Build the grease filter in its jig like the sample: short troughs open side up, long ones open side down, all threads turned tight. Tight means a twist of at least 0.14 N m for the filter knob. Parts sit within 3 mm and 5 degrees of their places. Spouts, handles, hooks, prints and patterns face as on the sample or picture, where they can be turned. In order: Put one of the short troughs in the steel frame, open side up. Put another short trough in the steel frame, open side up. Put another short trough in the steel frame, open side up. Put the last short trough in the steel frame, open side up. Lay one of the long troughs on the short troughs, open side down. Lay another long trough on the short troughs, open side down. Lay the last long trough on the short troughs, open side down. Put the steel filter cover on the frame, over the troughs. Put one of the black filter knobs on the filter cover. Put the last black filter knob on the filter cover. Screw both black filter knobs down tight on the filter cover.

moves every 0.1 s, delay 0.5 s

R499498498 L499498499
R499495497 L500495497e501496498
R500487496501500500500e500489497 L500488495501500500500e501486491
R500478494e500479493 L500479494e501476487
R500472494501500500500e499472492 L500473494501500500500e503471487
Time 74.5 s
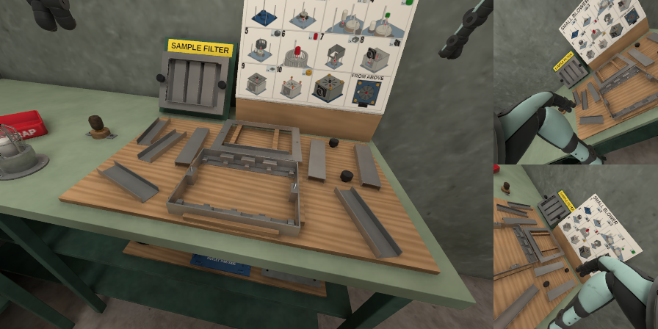C537 R564506307500600500486500599081t513490603i518589604m503590605e615511256 L466502283499600499514499401080t513510603i518411604m503410605e406489234 E492515

R500470496e497471494 L500471496e504471489
R499474499e498473495 L499475499e504474492
R498480501e499476495 L499480502e502477495
R499481502e500477495 L499481502e501478495
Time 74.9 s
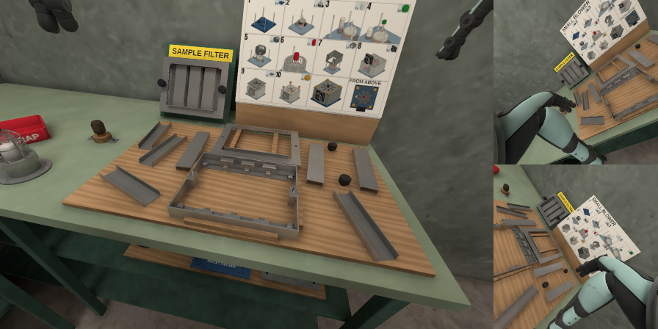C536 R564506308500600501486499599081t513490603i518589604m503590605e615513257 L466502284499600500514500401080t513510603i518411604m503410605e406490233 E492515

R500480501e499477495 L499480500e502477495
R499480499e499477495 L499480499e502478495
R499482500500500500500e499479497 L499483501e502480497
R499488502e500482498 L499488502499500500500e501482499
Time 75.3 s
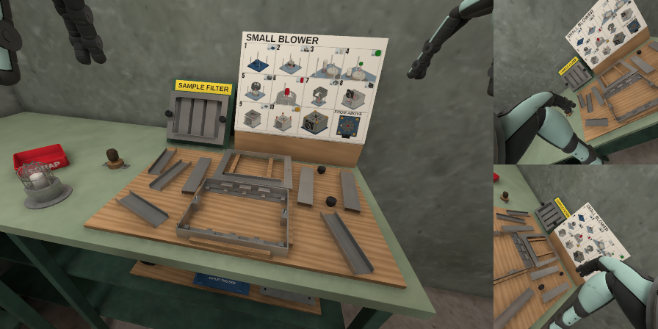C532 R562509316500600501486499599081t513490603i518589604m503590605e613515263 L465505292499600500515501401080t513510603i518411604m503410605e407492236 E492515

R499496503499500500500e501489499 L499495503e500488501
hold
R499499500 L499500500
hold
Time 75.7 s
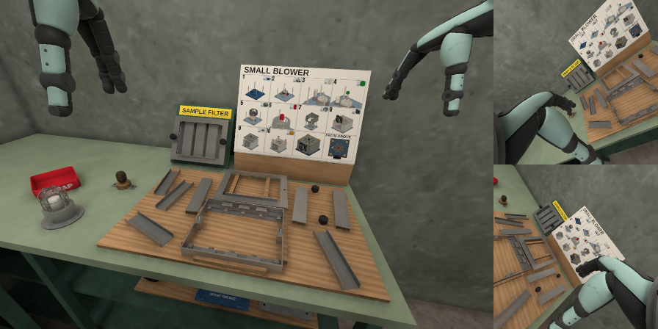C529 R561513325499600501485499599081t513490603i518589604m503590605e612517268 L463510300499600500515501401080t513510603i518411604m503410605e406494241 E492515

hold
hold
B504503495
B514510482
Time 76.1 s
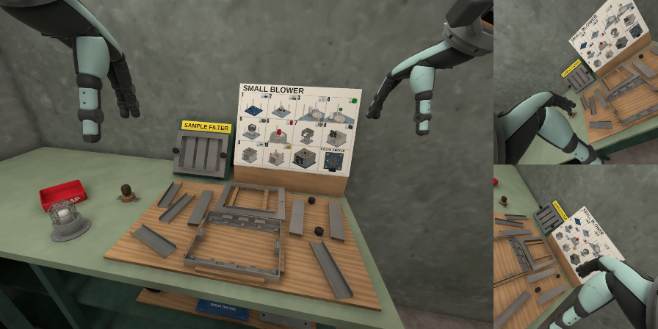C527 R560519330500600499485501599081t513490603i518589604m503590605e611519271 L462516305499600499515499401080t513510603i518411604m503410605e406495244 E492515

B525518467
B535525455
R494500505 B543530447
B546532443
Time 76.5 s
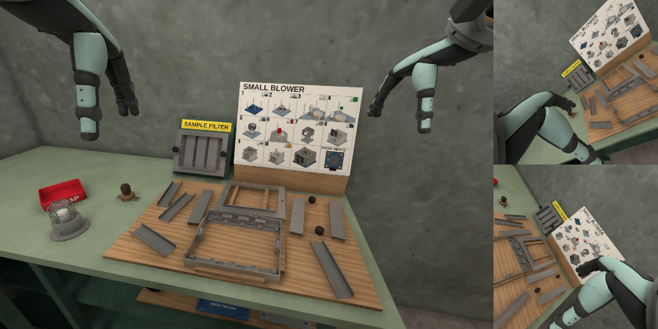C527 R560518330499600500485500599081t513490603i518589604m503590605e611519271 L462515305499600499515499401080t513510603i518411604m503410605e406495243 E492515

B545531444
B540528449
B532523458
B522516471
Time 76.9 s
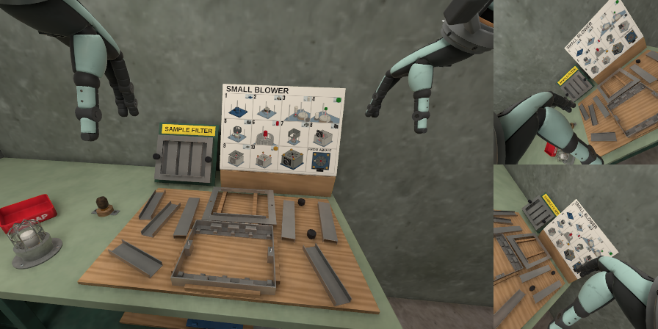C527 R560519330499600500485500599081t513490603i518589604m503590605e611519273 L462515306499600499515500401080t513510603i518411604m503410605e406496241 E492515

B510507487
hold
hold
hold
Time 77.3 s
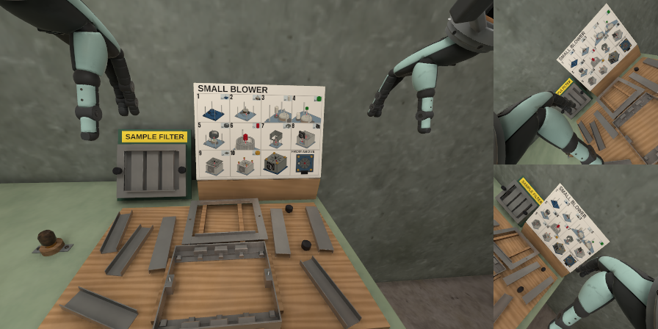C528 R560519329500600499485501599081t513490603i518589604m503590605e613518270 L463515305499600499515499401080t513510603i518411604m503410605e408495239 E492515

hold
hold
hold
hold
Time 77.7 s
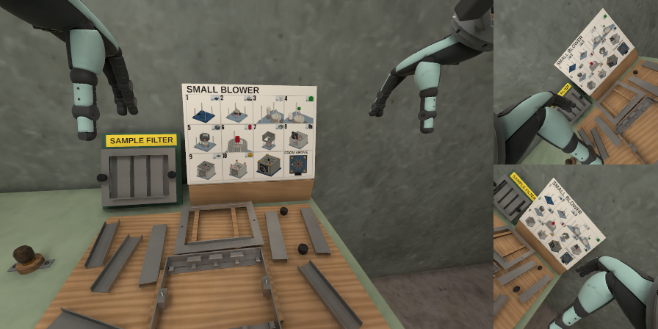C527 R560518329500600500485500599081t513490603i518589604m503590605e612519270 L463515304499600499515500401080t513510603i518411604m503410605e406495243 E492515

hold
hold
E500501
E505515
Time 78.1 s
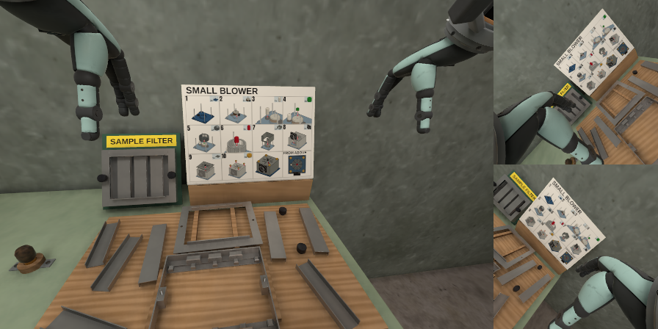C527 R560519330500600499485500599081t513490603i518589604m503590605e611519271 L462515305499600499515499401080t513510603i518411604m503410605e406495243 E492515

E514541
E523571
E528587
E526581
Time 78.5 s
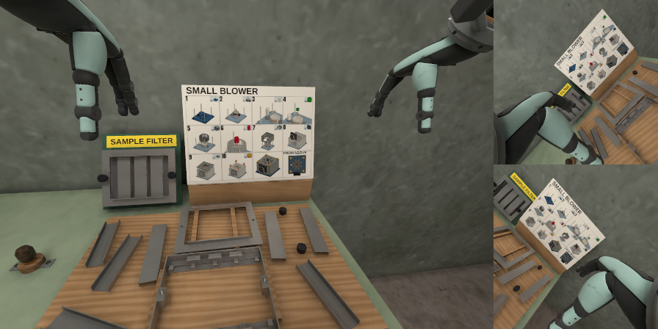C527 R560518330499600500485500599081t513490603i518589604m503590605e611519271 L462515305499600499515500401080t513510603i518411604m503410605e406495244 E492515

E518555
hold
hold
hold
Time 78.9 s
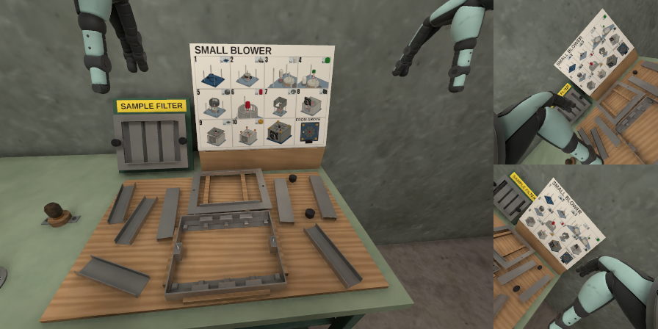C539 R567514327499600500492500600081t513490603i518589604m503590605e614514265 L467510308499600499509499400080t513510603i518411604m503410605e407490251 E495526

hold
hold
hold
R498501498500498500500t500502501i500498501m500498500 L498502499t500498501i500502501m500502500
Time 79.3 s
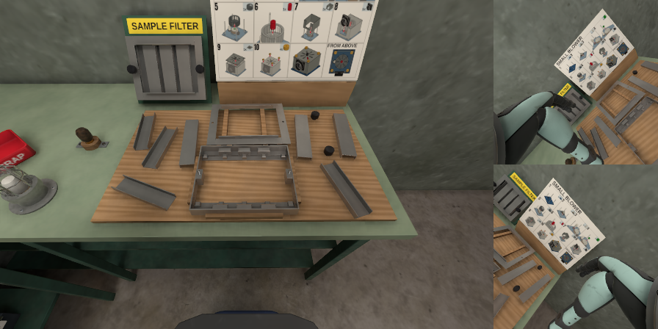C552 R574509324499600500499500600081t513490603i518589604m503590605e617509259 L474505313499600499501499400080t513510603i518411604m503410605e409485261 E500540

R497507497500494500500t500507501i500493501m500492500 L496507499500501500500t500493501i500507501m500508500
R494518496500487500500t500511501i500489501m500488500 L491518498500503500500t500489501i500511501m500512500
R491529494500479500500t500513500i500488500m500488500 L486530498500504500500t500487500i500512500m500512500
R488539492500472500500t500512500i500489500m500488500 L482540499500505499500t500488500i500511500m500512500
R487544492500468500500t500512500i500489500m500488500 L480547499500507499500t500488500i500511500m500512500
R486547491500466500500t500513500i500488500m500488500 L478550499500507500500t500487500i500512500m500512500
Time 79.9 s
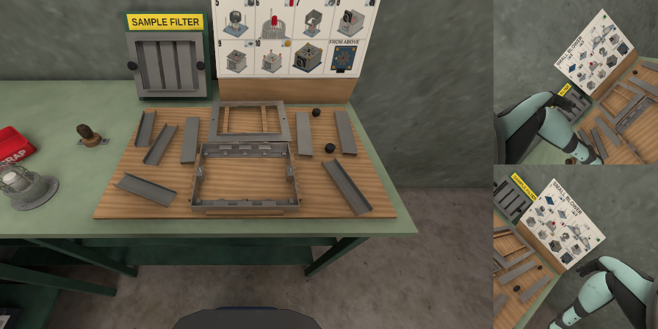C553 R574509324499600500498500600081t513490603i518589604m503589605e617509258 L474506314499600499501500400080t513510603i518411604m503411605e409485261 E500540

R486547491500466500500t500513500i500489500m500488500 L477550498500507500500t500487500i500511500m500512500
R486547491500466501500t500511500i500489500m500489500 L478550498500507500500t500489500i500511500m500511500
R486547491500466501500t500504499i500497499m500498499 L478550499500507500500t500496499i500503499m500502499
R487548491500466500500t501516496i500488497m500494498 L479550499500507500500t501484496i500512497m500506498
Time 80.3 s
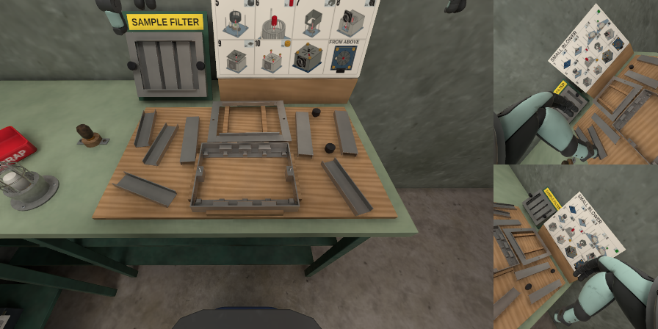C553 R571522322500600500468500595059t513504604i518575605m503576605e622516255 L468519314499600500495500400058t513496604i518425605m503425605e400493261 E500540

R487547491500467500500t500502500i500497500m500497500 L479551499500507500500t500498500i500503500m500503500
R487547491500467500500t501506499i500495500m500497500e497519519 L478551499500507500500t500494499i500505500m500503500
R487547491500466500500t502517494i499488496m500492498e495521524 L478549499500507500500t502483494i499512496m500508498
R487545492500467500500t500501500i500499500m500499500 L480546498500506500500t500499500i500501500m500501500
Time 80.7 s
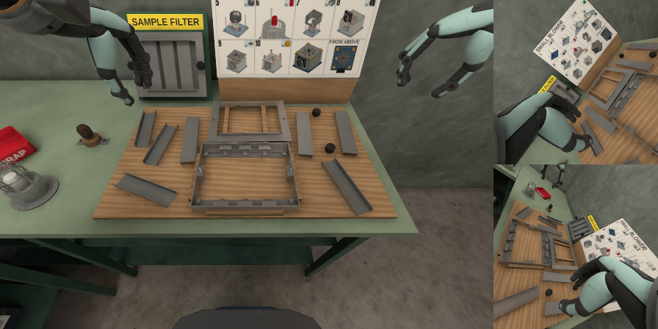C553 R565544319500600500425500566031t513518605i518561606m503561605e627524251 L459542314499600500484500401030t513482605i518439606m504439605e387506259 E500540

R489542493500470500500t499493502i500505501m500501501 L483542498500506500500t499507502i500495501m500499501
R492534494500478500500 L488534499500504500500
R494528495500486500500 L493527499500502500500
R497523496501493500500 L497522499
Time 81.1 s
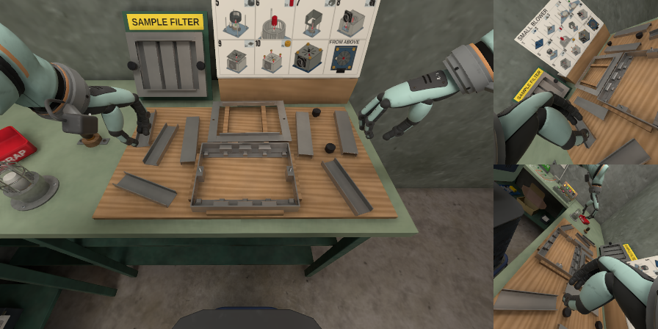C553 R559566315500600500402500521018t513525603i518555605m503557605e627532256 L449566314500600500473500404017t513475603i518445605m504443605e378518254 E500540

R500520498 L499518499e501503507
R500513499 L500511499500500500500
R500507499500500499500 L500505499
L500502499
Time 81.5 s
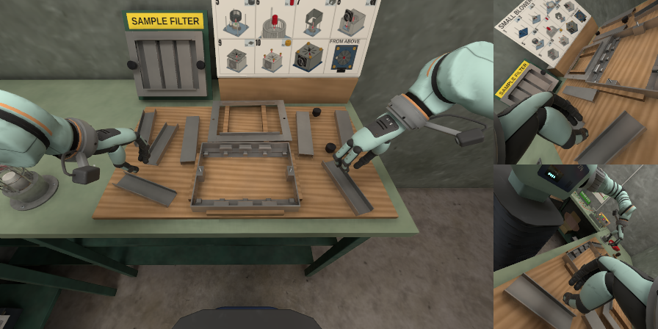C553 R554584312500600500403499477017t513525604i517555605m503556605e624542265 L442585313500600500465500406017t513475604i517445605m504444605e374524249 E500540

R500499499500500500500
hold
hold
hold
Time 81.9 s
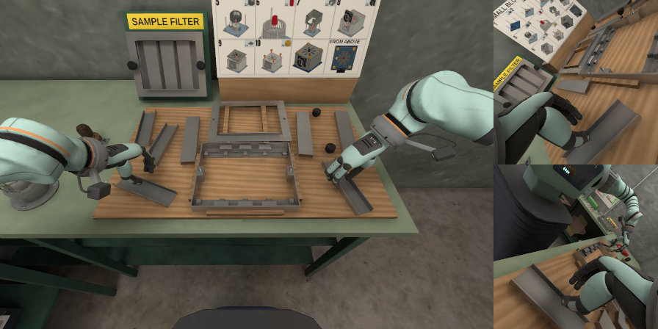C553 R554594311499600500404500471021t513522604i517556605m503556605e623547266 L441594313500600500464500407021t512478604i517444605m504444605e374526251 E500540

hold
R500497499 L500497498
hold
R500498498
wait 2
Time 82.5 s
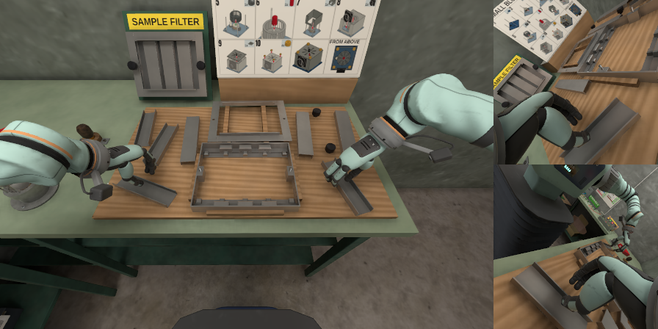C553 R554595311500600500404500471021t513522604i517556605m503556605e623547267 L441595313500600500464500407021t512478604i517444605m504444605e374527252 E500540

L500500499t500497500i500501500m500503500
L500503499t500495500i500504500m500505500
L501508499t500495500m500505500
L501510499t500495500i500504500m500505500
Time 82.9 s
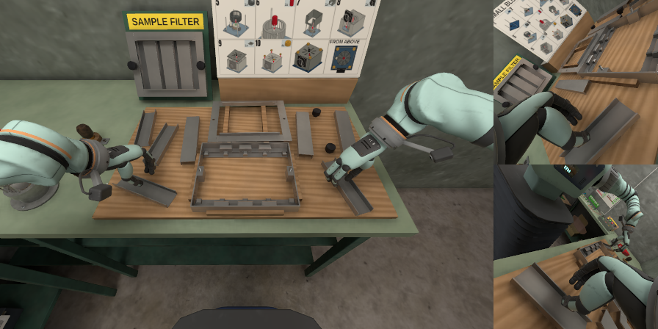C553 R554594311500600500404500471021t513522604i517556605m503556605e623547267 L441595313500600500464500407021t512478604i517444605m504444605e374527252 E500540

L500508500t500496500i500504500m500505500
L500504499t500496500i500504500m500505500
L500501499t500496500i500504500m500505500
Lt500496500i500504500m500505500
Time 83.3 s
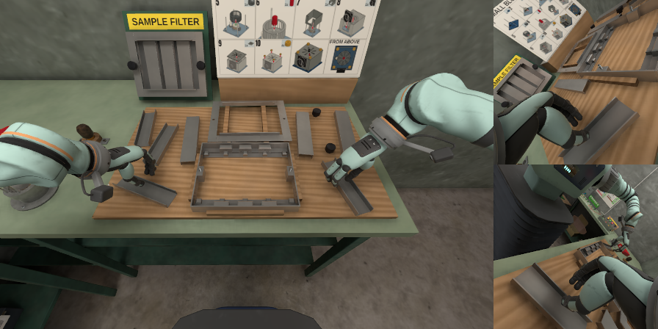C553 R554595311500600500404500471021t513522604i517556605m503556605e623547267 L441596313500600500464500407015t512475604i517446605m504447605e374527252 E500540

Lt500496500i500504500m500505500
Lt500495500i500504500m500502500
Lt500500499i500505500m500500499
L500497499t500496499i500501500m500503499
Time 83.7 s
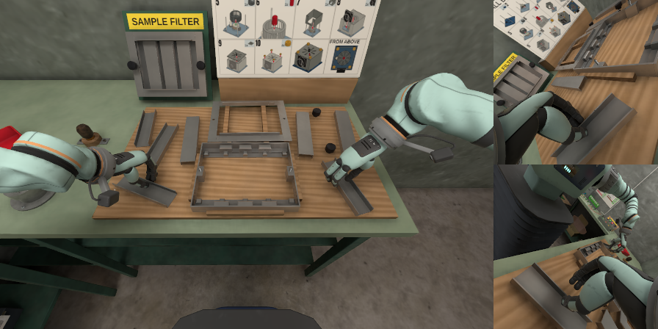C553 R554595311500600500404500471021t513522604i517556605m503556605e623547266 L441600313500600500464500407005t513470604i517450605m504453605e374529253 E500540

L500491499t501490497i500504498m500505498
L500483499t502483494i499507496m500507497
L501472499500501500500t502482493i499509496
L503465499500503500500i499510496m501507497
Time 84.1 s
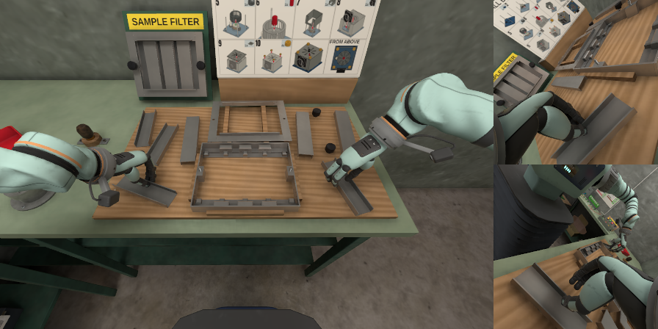C553 R554595311500600500404500471021t513522604i517556605m503556605e623547267 L441600313500600500464500407000t513467605i517455605m503456606e374529254 E500540

L510472500500508500500
L519484501501515500500
L530493503500523500500
L538498504500530500500
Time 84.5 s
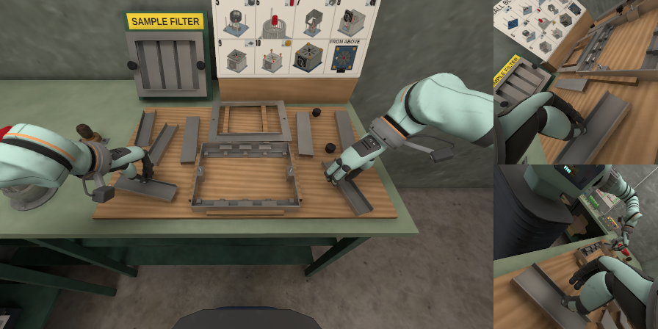C553 R554595311500600500404500471021t513522604i517556605m503556605e623547266 L441595313500600500464500407000t513466605i517455605m503457606e374527252 E500540

L542499504500533500500
L543499503500534499500
L543499503501534499500e526506538
L542499504501533500500
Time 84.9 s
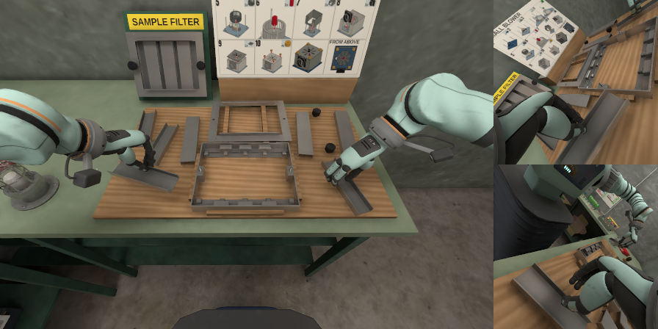C553 R554595311500600500404500471021t513522604i517556605m503556605e623547267 L448585314500600500448500415000t513466605i517456605m504458606e375524252 E500540

L539499504501531500500
L533500502501527500500
L522503501500518499500
L512506500500510499500
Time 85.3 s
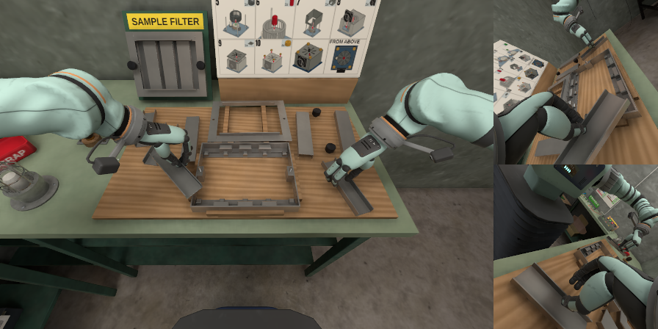C553 R554595311500600500404500471021t513522604i517556605m503556605e623547266 L466585316500600499413500451000t513466605i517456605m504458606e382526267 E500540

L504508498
L500508498501501500500t500484493
L499505499
hold
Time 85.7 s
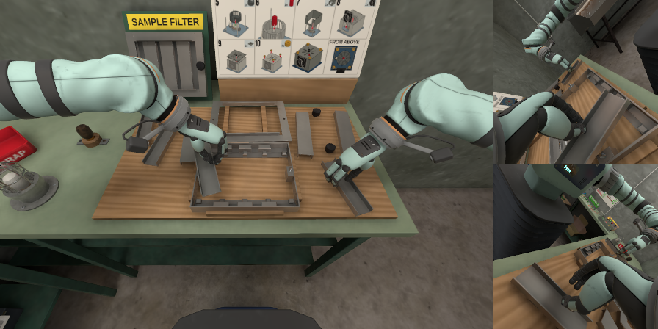C553 R554595311500600500404500471021t513522604i517556605m503556605e623547266 L483586318500600500400500493000t513466605i517456605m504458606e395530282 E500540

hold
hold
R499501499t500505500i500496500m500495500 L499499499
R499503499 L499499499501502500500
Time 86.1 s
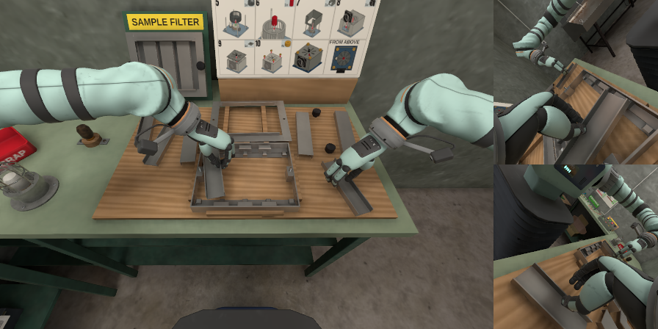C553 R554595311500600500404500471021t513522604i517556605m503556605e623547266 L485590318500600500400500499000t513466605i517456605m504458606e398534286 E500540

R499507499t500505500m500495500 L499499499502504499500
R499510499t500504500i500496500m500495500 L499500499502505499500
R499508499t500504500i500496500m500495500 L498501499502506499500
R499504499t500504500i500496500m500495500 L498501499503507499500
R500501499t500504500i500496500m500495500 L498500499503507499500
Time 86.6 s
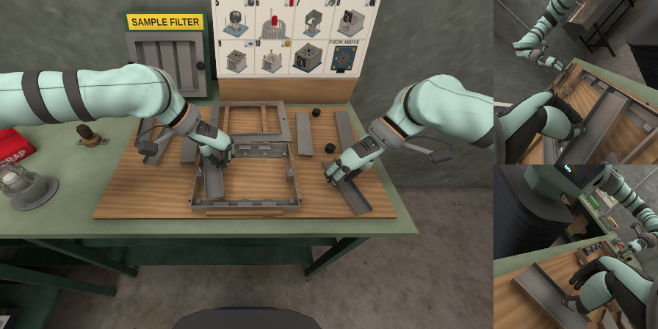C553 R553595311500600500404500471017t513524604i517555605m503554605e623547266 L485590318500600500400500500000t513466604i517456605m504458606e398535286 E500540

Rt500504500i500496500m500495500 L498501498502506499500
Rt500505500i500496500m500496500 L499502499501504499500
Rt500504500i500495500m500499499 L499503499501502499500
Rt500502499i500497500m500498499 L499505499502501500500
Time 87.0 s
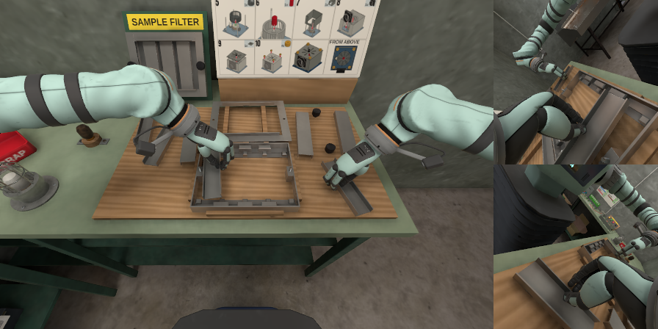C553 R553599311500600500404500470007t513529604i517550605m503548605e623549267 L484591318502600503400502509000t513466604i517456605m504458606e397537286 E500540

Rt501507497i500497498m500496498 L498507498503501500500
Rt501513494i500494496m500494497 L499508498
Rt502517493i499492496m501493497 L499506499
L499504498
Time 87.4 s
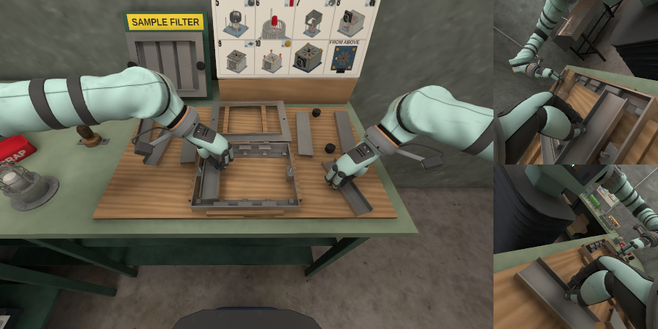C553 R553600311500600500404500471000t513532605i517545605m503544606e623550267 L484592318504600506401503517000t513466604i517456605m504458606e397539286 E500540

Rt501515494m501493497 L500502497
Ri500491496 L500503498498500500500
L500504499496500500500
L500503501496500500500
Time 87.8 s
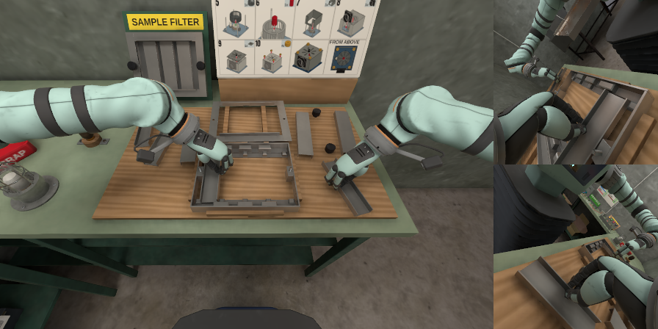C553 R553600311500600500404500471000t513534604i518544604m503544605e623550267 L484596318504600509402503518000t513466604i517456605m504458606e396541286 E500540

L500502501496500500500
hold
L500499499t499484493i500510495
hold
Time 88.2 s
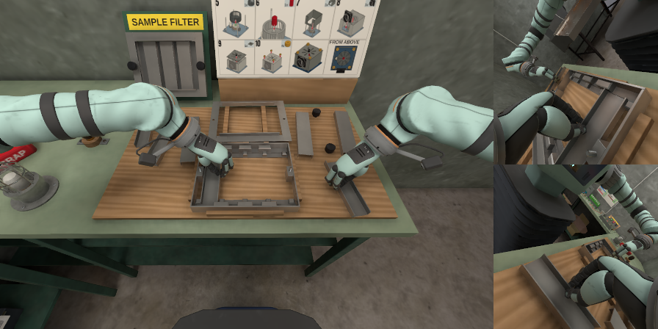C553 R553600311500600500404500471000t513534604i518544605m504543606e623550267 L484598318504600506402503518000t513465604i517455605m504457606e396542286 E500540

hold
hold
hold
L499499499
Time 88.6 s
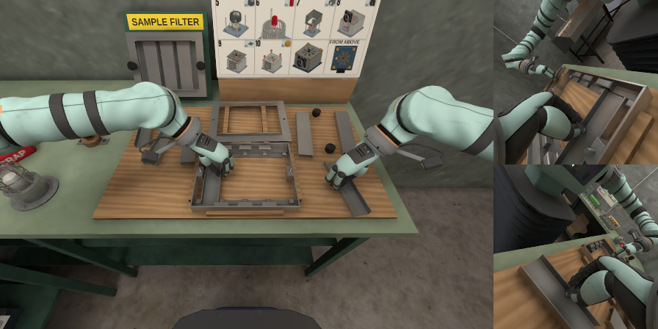C553 R553600311500600500404500471000t513534604i518544605m504543606e623550267 L484599318504600502402504518000t513465604i517456605m504457606e398544287 E500540

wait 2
R499494499 L499499499t500492497i500505498m500503498
R499487499 Lt500500501i500501500m500501500
R499476499 Lt500501500i500499500m500499500
R498467499 L499498499t500501500i500498500m500498500
R490470500500502500500 L499496499t500501499i500498500m500497500
R480478502500504501500 L499492499t500502500i500497500m500497500e502494501
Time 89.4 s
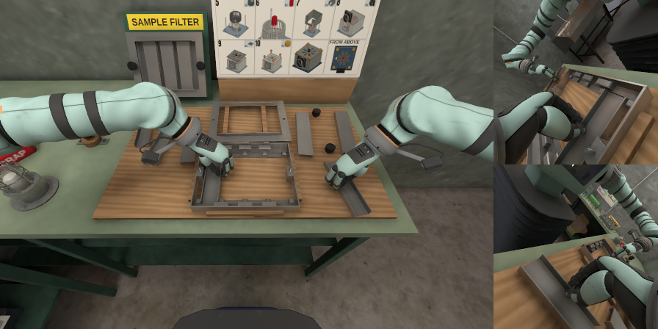C553 R553600311500600500404500471000t513534604i518544605m504543606e623550267 L484599318504600502402504518000t512465604i517455605m504457606e398544287 E500540

R466488506499507501500 L499480499t500509500i500492500m500490500
R453496508499509501500e479504528 L499470499t500510500i500490500m500489499
R446499509500511502500e475504530 L493473503i500493500
R444499509501512502500 L485480509
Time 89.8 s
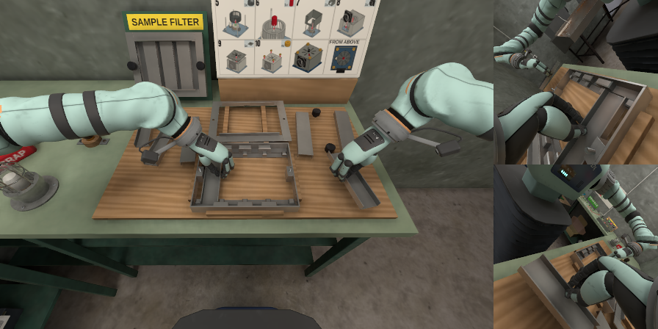C553 R552589311500600500404500471000t513534604i518544605m504543606e623545267 L484599318504600502402504518001t513468605i518453605m504456606e397544287 E500540

R448499508501511502500 L472489518499499501500
R455499507501509502500 L461496526499499502500
R470503504500506501500 L454498531
R485507502500503501500 L451499533500499502500
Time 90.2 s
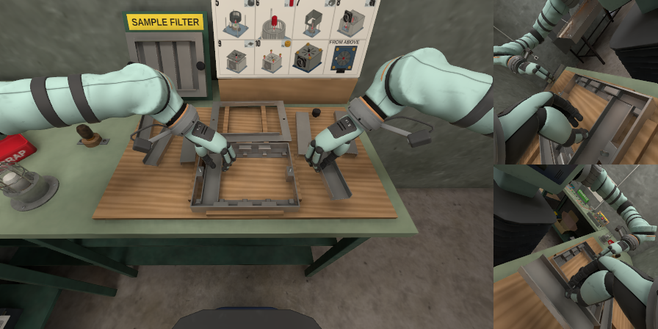C553 R536585314499600499402499482000t513534604i518544605m504543606e617545275 L483590319504600502402504518017t513475605i518445605m503446606e397539286 E500540

R495509500 L453499532500499502500
R500509499 L457500530499499502500
R501505499 L467503523e507513507
L478507514500500502500e506517506
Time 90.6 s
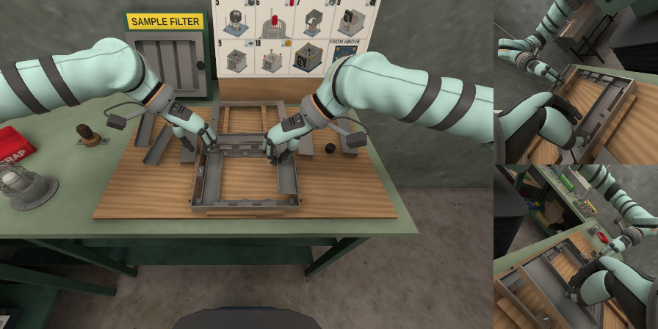C553 R515585318497600500400497497000t513534604i518544605m504543606e605546286 L469586328503600501401503517022t513478604i518443605m503443605e394538283 E500540

L489514506
L497517502
L500513499
R501499499 L501507498
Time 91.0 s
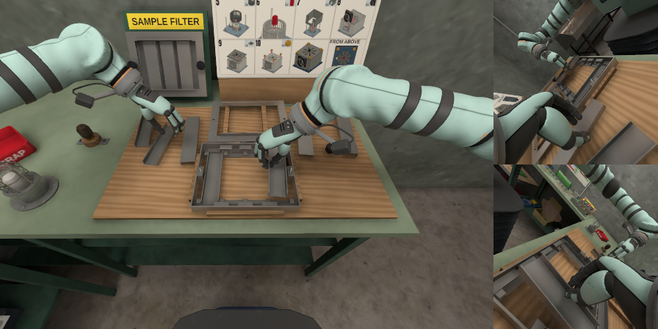C553 R512590318496600499400496499000t513534604i518544605m504543606e602548288 L449586342502600500401502515022t513478605i518443605m503443605e393540283 E500540

L501502499
hold
hold
hold
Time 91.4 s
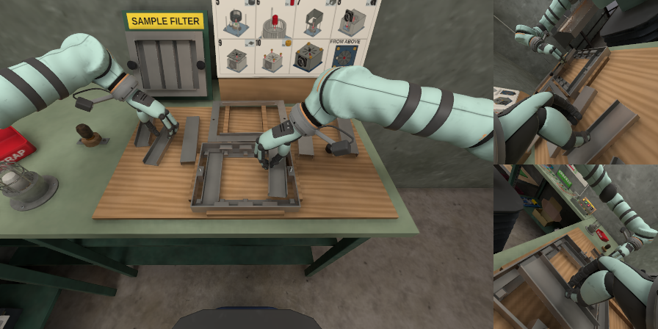C553 R512590318496600500400496499000t513534604i518544605m504543606e602549288 L445593345501600499401501516022t513478605i518443605m503443605e394546284 E500540

hold
hold
L501498498
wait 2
R501499499502499501500 L501500499t500497500i500502500m500503500
R502499499503498502500 L501503499t500494500i500504500m500505500
R503501499503497503500t501515494m500493496 L501507498m500505500
R503502499504496504500 L501510498t500495500i500504500m500505500
R503503498504496503500 L501508498t500495500i500504500m500505500
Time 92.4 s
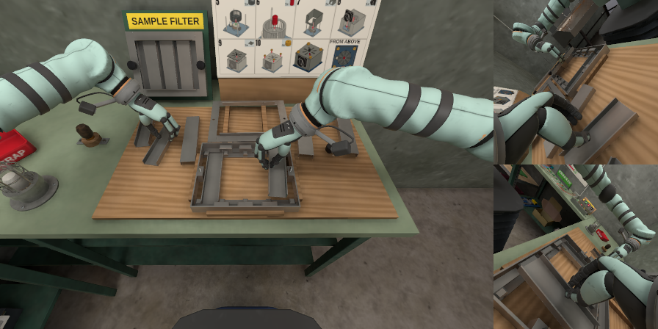C553 R513590318496600500400496499000t513534604i518544605m504543606e602549288 L445594345500600500401500516022t513478605i518443605m503443605e394547284 E500540

R502504498503496502500 L501505498t500496500i500504500m500505500
R501506498503498502500 Lt500495500i500505500m500505500
R501507499 L501499499t500495500i500505500m500505500
R502508499501500500500 Lt500495500i500505500m500505500
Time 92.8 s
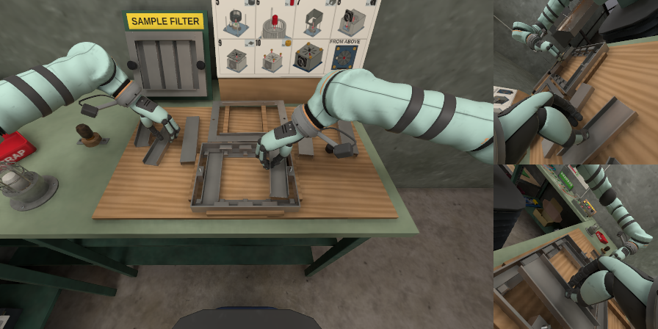C553 R513590319493600503400493496000t513534604i518544605m504543606e604550287 L445596345500600500401500516014t513474605i518447605m503447605e394548284 E500540

R501507499 Lt500496500i500505500m500501500
R500504498 Lt500496499i500502500m500502499
R500502497 Lt501490496i500505498m500504498
R500503498498500500500 Lt501484493i499508496m500506497
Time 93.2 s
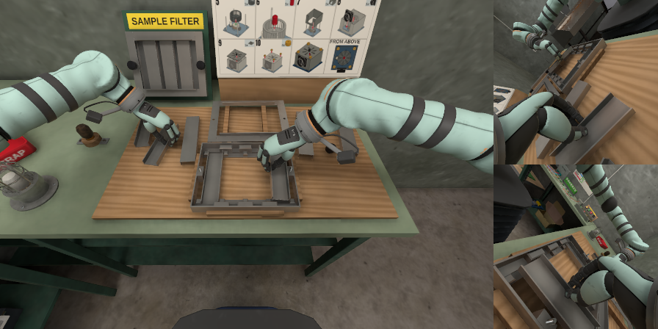C553 R514593318489599508401490490000t513534604i518544605m503543605e606554285 L445599345500600500401500516004t513469605i518451605m503453605e394550284 E500540

R499504499496500500500 Lt502483492i499509495m501507496
R499504500496500500500 Li499510495m501508496
R500502500497500500500
R500500500 Lt501484494m500507497
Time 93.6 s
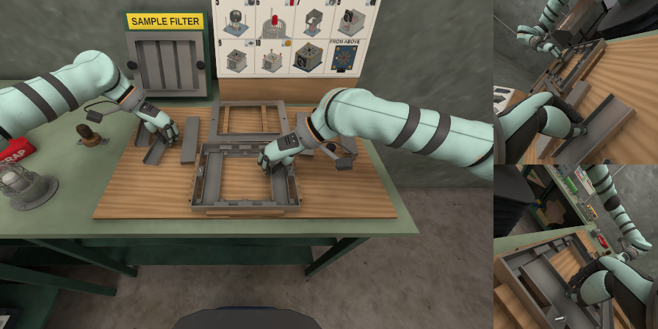C553 R514596318489599509401490490000t513534604i518544605m503543605e606556285 L445599345500600500401500516000t513467605i518455606m503455606e394550284 E500540

hold
R500499499500500500500
hold
Rt501511496i499493497m501494497 L500497499
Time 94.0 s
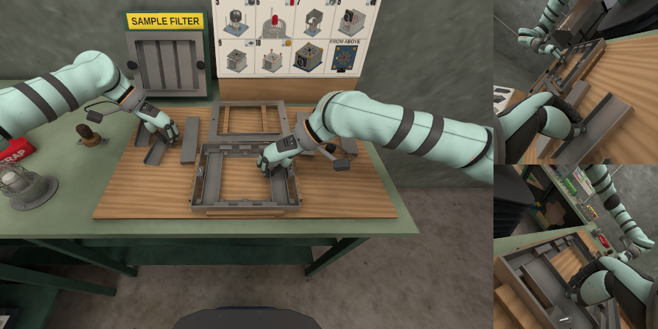C553 R514598318489599504401489490000t513534604i518544605m503543605e605557285 L445600345500600500401500516000t513465604i517455605m504456605e394550284 E500540

Rt500504499i499498499m500498499 L500493499
Rt500499500i500501500m500501500 L501487498
R500498499t500499500i500501500 L501475498
Rt500498500i501502500m500502500 L502466498
